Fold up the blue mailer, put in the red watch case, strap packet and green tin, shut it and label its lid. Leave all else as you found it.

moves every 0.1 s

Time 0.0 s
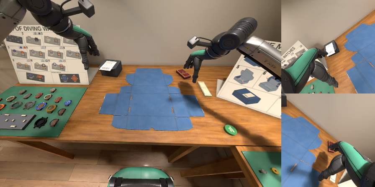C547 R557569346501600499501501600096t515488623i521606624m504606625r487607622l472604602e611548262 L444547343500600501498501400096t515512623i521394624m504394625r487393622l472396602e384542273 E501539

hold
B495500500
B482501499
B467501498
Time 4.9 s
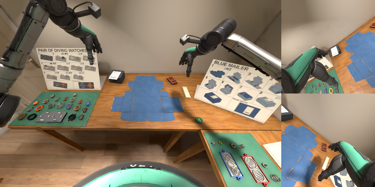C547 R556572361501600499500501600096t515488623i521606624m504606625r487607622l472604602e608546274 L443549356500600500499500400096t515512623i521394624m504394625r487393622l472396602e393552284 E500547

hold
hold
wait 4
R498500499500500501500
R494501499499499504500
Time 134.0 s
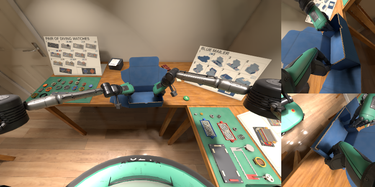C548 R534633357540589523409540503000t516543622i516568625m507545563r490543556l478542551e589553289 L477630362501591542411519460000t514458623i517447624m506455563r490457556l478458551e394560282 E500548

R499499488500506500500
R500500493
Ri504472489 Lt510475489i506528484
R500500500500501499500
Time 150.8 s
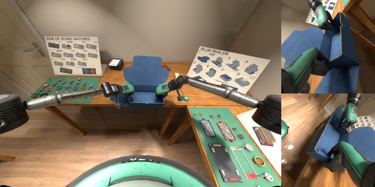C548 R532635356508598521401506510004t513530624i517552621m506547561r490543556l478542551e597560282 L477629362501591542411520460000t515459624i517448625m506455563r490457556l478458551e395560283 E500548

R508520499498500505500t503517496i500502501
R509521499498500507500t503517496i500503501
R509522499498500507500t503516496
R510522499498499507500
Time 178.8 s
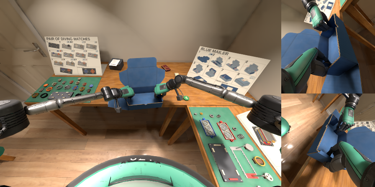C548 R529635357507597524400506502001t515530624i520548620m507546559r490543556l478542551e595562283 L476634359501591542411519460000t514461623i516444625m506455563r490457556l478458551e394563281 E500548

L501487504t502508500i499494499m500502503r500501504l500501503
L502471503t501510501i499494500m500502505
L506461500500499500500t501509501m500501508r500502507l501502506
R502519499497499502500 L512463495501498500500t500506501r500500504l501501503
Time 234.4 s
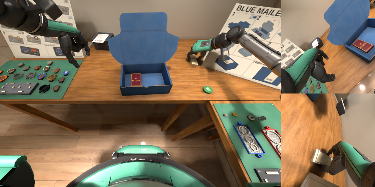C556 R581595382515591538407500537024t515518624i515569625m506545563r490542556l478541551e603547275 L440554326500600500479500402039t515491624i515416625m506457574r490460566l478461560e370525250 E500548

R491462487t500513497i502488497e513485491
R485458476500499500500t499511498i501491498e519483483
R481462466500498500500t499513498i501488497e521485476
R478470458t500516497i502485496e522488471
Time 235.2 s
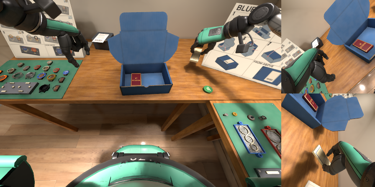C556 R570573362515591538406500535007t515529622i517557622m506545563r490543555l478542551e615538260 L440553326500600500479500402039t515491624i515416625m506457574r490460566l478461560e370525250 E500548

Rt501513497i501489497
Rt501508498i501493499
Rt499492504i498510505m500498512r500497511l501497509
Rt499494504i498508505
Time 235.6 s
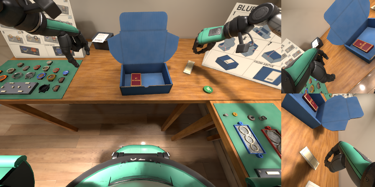C556 R570573362514592538406500535000t515537622i517550622m506544566r490541558l478540553e615538260 L440553326500600500479500402039t515491624i515416625m506457574r490460566l478461560e370525250 E500548

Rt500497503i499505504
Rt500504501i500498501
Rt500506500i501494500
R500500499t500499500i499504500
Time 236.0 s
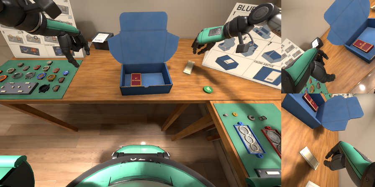C556 R570573362514592538406500535000t515536625i516554626m506543575r490540566l479539560e615538260 L440553326500600500479500402039t515491624i515416625m506457574r490460566l478461560e370525250 E500548

R500502499499501501500t500491500i499512500
R500505499498502501500t500485500i498520500
R501506500498503501500t500483500i499519500
R501506500498503501500t500482500i500518500
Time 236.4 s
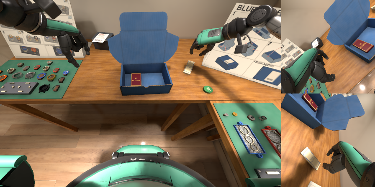C556 R570574361514592536407500537016t515525625i515569626m506543575r490540566l479539560e615539260 L440553326500600500479500402039t515491624i515416625m506457574r490460566l478461560e370525250 E500548

R501505499498503501500i500512499
R500506499498503501500
R500506499498503501500t500497500
R500509499497504502500
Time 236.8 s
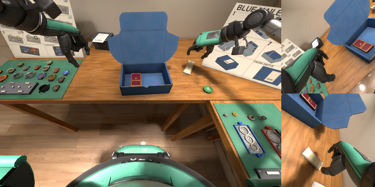C556 R570577361514594532409500541039t515510625i515584625m506543575r490540566l479539560e615539260 L440553326500600500479500402039t515491624i515416625m506457574r490460566l478461560e370525250 E500548

R501519499495506503500
R501531499493508503500
R500540499
R500538499
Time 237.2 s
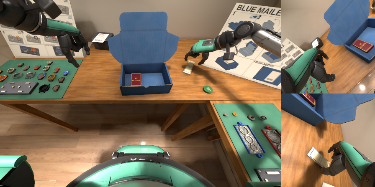C556 R570588360513596524413500549040t515509625i515584625m506543575r490540566l479539560e614542261 L440553326500600500479500402039t515491624i515416625m506457574r490460566l478461560e370525250 E500548

R501523499
R500507500
hold
hold
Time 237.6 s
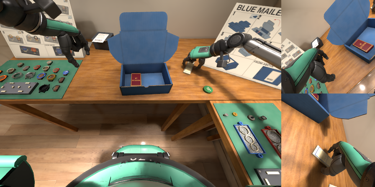C556 R570594360514596524413500549040t515509625i515584625m506543575r490540566l479539560e614544261 L440553326500600500479500402039t515491624i515416625m506457574r490460566l478461560e370525250 E500548

hold
R500501500
R500503500
R500505500
R500505500
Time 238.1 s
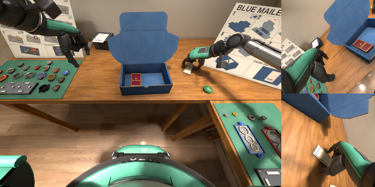C556 R570595360514596524413500549040t515509625i515584625m506543575r490540566l479539560e614544261 L440553326500600500479500402039t515491624i515416625m506457574r490460566l478461560e370525250 E500548

R500504500
R500500500
hold
hold
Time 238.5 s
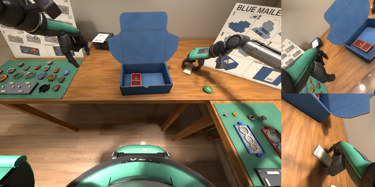C556 R570596360514596524413500549040t514509625i515584625m506543575r490540566l479539560e614544261 L440553326500600500479500402039t515491624i515416625m506457574r490460566l478461560e370525250 E500548

Rt501500499
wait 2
R500499499t500503500i500497500
R501499499t500506500i500495500
Ri500494500
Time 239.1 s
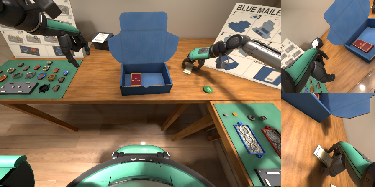C556 R570596360514596524413500549036t515512624i515582625m506543575r490540566l479539560e614544260 L440553326500600500479500402039t515491624i515416625m506457574r490460566l478461560e370525250 E500548

Rt500504500i500495500
Rt500503500i500495500
R500500500500500501500t500503500i500495500
Rt500503500i500495500
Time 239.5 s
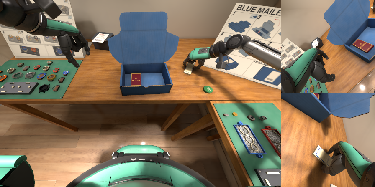C556 R571596360514596524413500549029t515516624i515576625m506543575r490540566l479539560e614544260 L440553326500600500479500402039t515491624i515416625m506457574r490460566l478461560e370525250 E500548

Rt500504500i500495500
Ri500495500
R501500500t500504500i500495500
Rt500502500i500498500
R501499499t501507499i501493498m500500498r500501498l500501499
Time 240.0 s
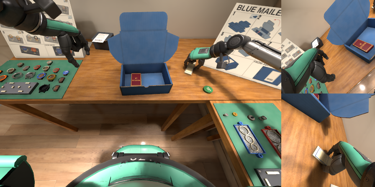C556 R571596360513596524413499549023t515519624i515571626m506543575r490540566l479539560e614544260 L440553326500600500479500402039t515491624i515416625m506457574r490460566l478461560e370525250 E500548

R500496499t501512498i502488497m500500497r500500497l501500497
R500491499t501514498i502487497m500500497l501500497
R498484495t501509499i501492499m500500497r500500497l501501497
R496479490t500505499i500496499m500500497r500500497l501500497
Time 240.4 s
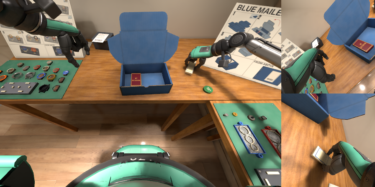C556 R571593359513596524413499549022t515520624i515570625m507543571r490540563l479539556e614543259 L440553326500600500479500402039t515491624i515416625m506457574r490460566l478461560e370525249 E500548

R494475485m500500497r500500497l500500498
R493474483m500500497r500500497l500500498
R495482487m500500497r500501498
Ri501494499l500501499
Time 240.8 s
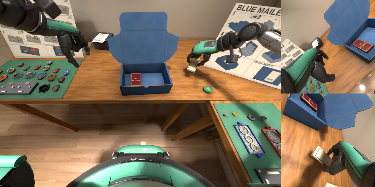C556 R568583354513596525413499549022t515520624i515571625m507544567r490540559l479540554e617540256 L440553326500600500479500402039t515491624i515416625m506457574r490460566l478461560e370525250 E500548

Rm500501498r500501499
Ri501495500r500501499l500501499
Rr500501499
R493494493500497500500i500495499
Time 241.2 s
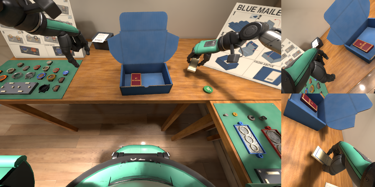C556 R568583353513596524413499549023t515520624i515571626m507544565r490541558l478541553e617540256 L440553326500600500479500402039t515491624i515416625m506457574r490460566l478461560e370525249 E500548

R481485480500493500500t500507500i500493499
R471478470500489500500
R467477467500487500500
R463481470500485500500t501508498i501491498r500501499
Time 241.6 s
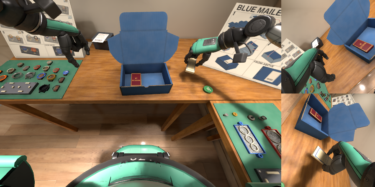C556 R558576344509596526407499537023t515520625i515571626m507544565r490542558l478541552e618538253 L440553326500600500479500402039t515491624i515416625m506457574r490460566l478461560e370525250 E500548

R459486474500485500500t501510498i501490498m500500499
R454491479500485500500t501511498i502488497m500500498r500501498l500501499
R451496484500486500500t501510499i502490498e490504521
R449500488499486500500t500507499i501494499e486505527
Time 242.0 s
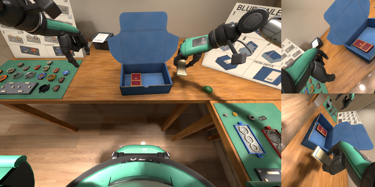C556 R540572335504596528402499517022t515520624i515570625m507545563r490543556l478542551e616539258 L440553326500600500479500402039t515491624i515416625m506457574r490460566l478461560e370525250 E500548

R449503491499486501500m500500501r500500501e482507530
R449504492500487501500l501499501e479509531
R449504492500487500500t501507499e477509531
R459503493500490500500e480506525
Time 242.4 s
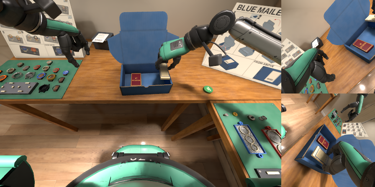C556 R519574332499596527400499499023t515520624i515570626m507545564r490543557l479541552e608542270 L440553325500600500479500402039t515491624i515416625m506457574r490460566l478461560e370525250 E500548

R479501496
R495500499500498501500i501492499m500500501
Ri500493499
hold
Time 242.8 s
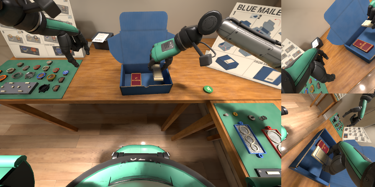C556 R514574331497596527400499493023t515520624i515570626m507544565r490543557l479541552e605543274 L440553325500600500479500402039t515491624i515416625m506457574r490460566l478461560e370525250 E500548

Ri501493498
Rt500507499
R500503500
R501522503
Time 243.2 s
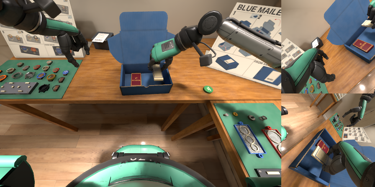C556 R514574331497596527400499493023t515520624i515570625m507545565r490543557l479541552e605543274 L440553325500600500479500402039t515491624i515416625m506457574r490460566l478461560e370525250 E500548

R501542505
R501546504500501500500t500508499
R500536502
R500524500t500509498i501491498m500500499
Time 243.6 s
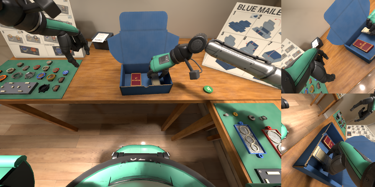C556 R514590332497596527400499494023t515520624i515570625m507545565r490543557l479541552e605549272 L440553325500600500479500402039t515491624i515416625m506457574r490460566l478461560e370525249 E500548

R500517499t500505499i500495499
R500508499t500502500i500498500m500500499
Rt500499500i500501500m500500501
R500500500t500499500i500501500m500500501
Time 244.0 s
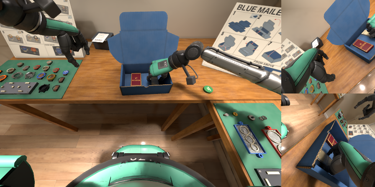C556 R514595332497596527400499494024t515519624i515571625m507545564r490543557l479541552e605550271 L440553325500600500479500402039t515491624i515416625m506457574r490460566l478461560e370525250 E500548

Rt500498500i500502500
Rt500498500i500502500
Rt500496500i500503500
Rt500496500
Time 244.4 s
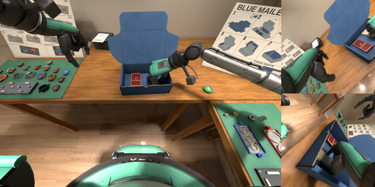C556 R514595332497596527400499494027t514517624i515574625m507545565r490543557l479541552e605550272 L440553325500600500479500402039t515491624i515416625m506457574r490460566l478461560e370525250 E500548

Rt501496500
Rt501497500
hold
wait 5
R500482500t501500500
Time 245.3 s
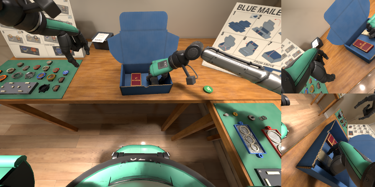C556 R514595332497596527400499494031t515513624i515575625m507545565r490543557l479541552e605550271 L440553325500600500479500402039t515491624i515416625m506457574r490460566l478461560e370525250 E500548

R501464500t501498500i501504500m500500502r500499502l500499501
R502444500t500493500i500510500m500499505r500498503l500499504e502479505
R507440498499502500500i500511500m500500506r500498504l500499503e504476503
R527452495497510501500m500500505r500498504e516478486
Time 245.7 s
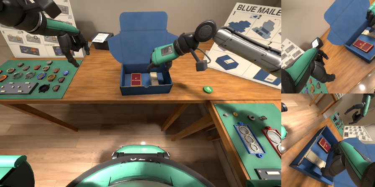C556 R515576332497596527400499495041t515508624i515584625m507544570r490541561l478540555e606544273 L440553326500600500479500402039t515491624i515416625m506457574r490460566l478461560e370525250 E500548

R550475491494518502500m500500504l500500502e528484465
R566492489492523502500r500500502e534486450
R570499489492524503500r500500502e530485445
R570504489492524503500l500500502e525484442
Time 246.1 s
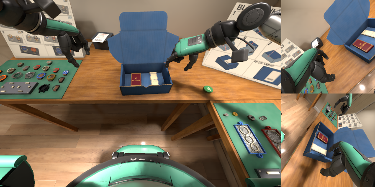C556 R535569328501598520402497519044t515506624i515587625m507544574r490540564l478540557e617537255 L440553325500600500479500402039t515491624i515416625m506457574r490460566l478461560e370525250 E500548

R569507488491524503500r500500502
R566515487491525502500
R564523487491525502500r500501501l501500501
R561531486492525503500
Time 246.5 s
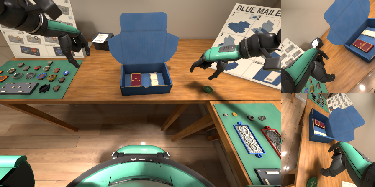C556 R565575322501600507417497556044t515506624i515587625m507544574r490540566l478540559e623530233 L440554326500600500479500402039t515491624i515416625m506457574r490460566l478461560e370525250 E500548

R556533487493523503500
R536522491495515501500
R515509496
hold
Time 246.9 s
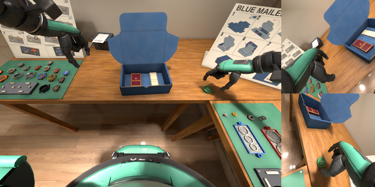C556 R581584318499600500431500573044t515506624i515587625m507544574r490540566l479540559e623525223 L440554326500600500479500402039t515491624i515416625m506457574r490460566l478461560e370525250 E500548

hold
R499499500500500500500
R501508500
R504525501
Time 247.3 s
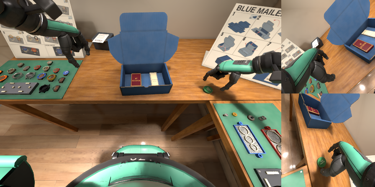C556 R581585318500600500431500573044t515506624i515587625m507544574r490540566l479540559e623525223 L440554326500600500479500402039t515491624i515416625m506457574r490460566l478461560e370525250 E500548

R504533501
R502526501
R501513500t500505500i500495500
R500505500
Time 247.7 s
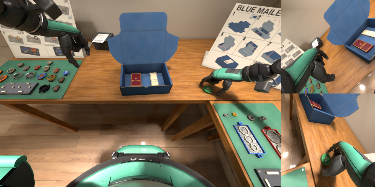C556 R582596318499600500431500573043t515507624i515586625m507544574r490540566l479540559e623526225 L440554326500600500479500402039t515491624i515416625m506457574r490460566l478461560e370525249 E500548

R500501499t500505500i500495500
Rt500504500i500495500
Rt500504500i500495500
Rt500504500i500495500
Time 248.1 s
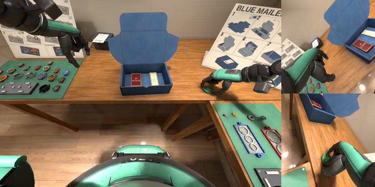C556 R582596318500600500431500573035t515511624i515579625m507544574r490540566l479540559e624526225 L440554326500600500479500402039t515491624i515416625m506457574r490460566l478461560e370525250 E500548

Rt500504500i500495500
Rt500504500i500495500
Rt500505500i500495500
Rt500505500i500495500
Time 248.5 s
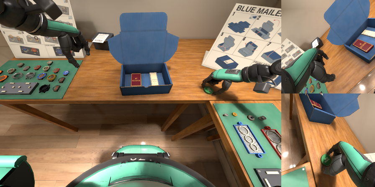C556 R582596318500600500431500573029t515514624i515573625m507544574r490540566l479540559e624526225 L440554326500600500479500402039t515491624i515416625m506457574r490460566l478461560e370525250 E500548

Rt500505500i500495500
Rt500501500i500498500
Rt500507499i501493498r500500499l500500499
Rt501514498i502487497m500500497r500500497l500500497
Rt501519497i502483496
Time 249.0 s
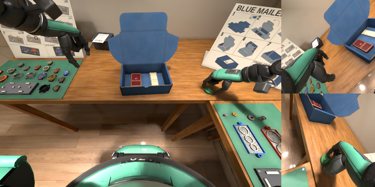C556 R582596318500600500431500573025t515516624i515569625m507544572r490540564l479540557e624526225 L440554326500600500479500402039t515491624i515416625m506457574r490460566l478461560e370525250 E500548

Ri502484496m500500497r500500497l501500498
Rt501520497i502484496m500500497r500500497l501501498
Rm500500497l500500498
Rt502519497m500500497r500500497l500500498
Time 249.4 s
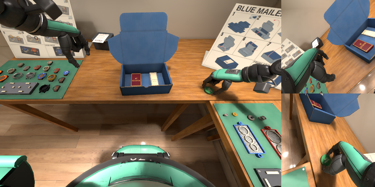C556 R582596318500600500431500573025t515517624i515569625m507544568r491540561l479540554e624526225 L440554326500600500479500402039t515491624i515416625m506457574r490460566l478461560e370525250 E500548

hold
Rm500500497r499500497l500501498
hold
Rm500500497r500501498l500501498
hold
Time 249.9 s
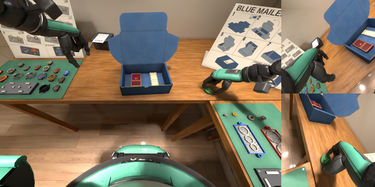C556 R582596318500600500431500573025t515517625i515569625m507544564r490541557l478541552e624526225 L440554326500600500479500402039t515491624i515416625m506457574r490460566l478461560e370525250 E500548

hold
Rm500501499r499501499l500501499
R500497500
R499491500
R494479502r500502499
R485466503
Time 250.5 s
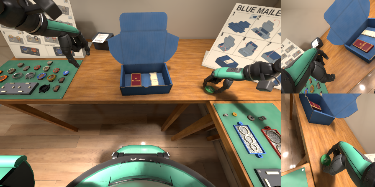C556 R581592318500600500431500573025t515517625i515569625m507545563r490542556l478542551e623526225 L440554326500600500479500402039t515491624i515416625m506457574r490460566l478461560e370525250 E500548

R484467503
R490481502
hold
hold
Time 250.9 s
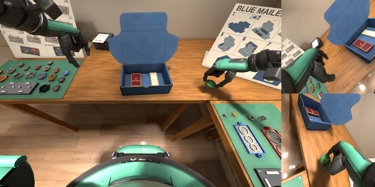C556 R577584319500600500431500573025t515517625i515569625m507545563r490543556l478542551e624526226 L440554326500600500479500402039t515491624i515416625m506457574r490460566l478461560e370525250 E500548

hold
R476485504500506500500
R452472509500512500500
R435467512500516500500
